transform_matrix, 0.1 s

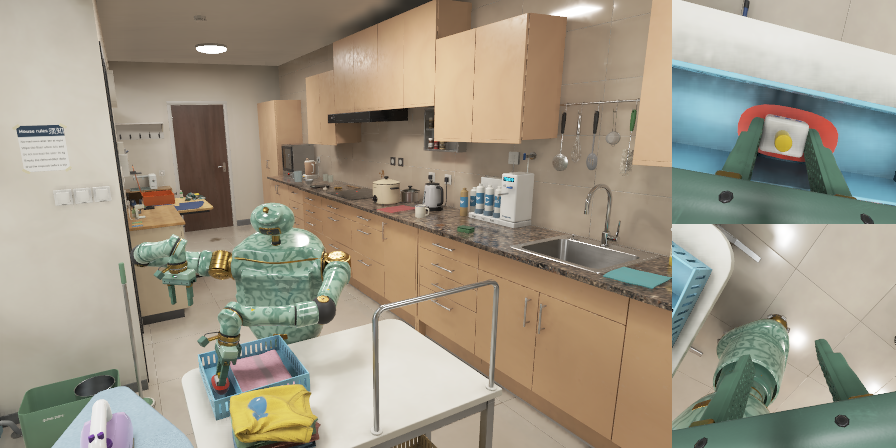R 340 -312 209, -1 0 -100, -13 -99 0, 60. L 561 -90 46, 14 -23 -96, -84 -54 1, 39. Base. Camera 1735 454 824, -97 -13 -22, -12 99 -3
right matrix: 0.992 -0.128 -0.009 0.340 -0.128 -0.992 -0.001 -0.312 -0.009 0.002 -1.000 0.209; gripper: 0.060
left matrix: 0.521 -0.843 0.136 0.561 -0.811 -0.538 -0.230 -0.090 0.267 0.010 -0.964 0.046; gripper: 0.039
base: 0.000 0.000 0.000

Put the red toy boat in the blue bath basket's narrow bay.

right matrix: 0.992 -0.128 -0.009 0.340 -0.128 -0.992 -0.001 -0.311 -0.008 0.002 -1.000 0.209
left matrix: 0.521 -0.843 0.136 0.562 -0.811 -0.538 -0.230 -0.090 0.267 0.010 -0.964 0.046; gripper: 0.064
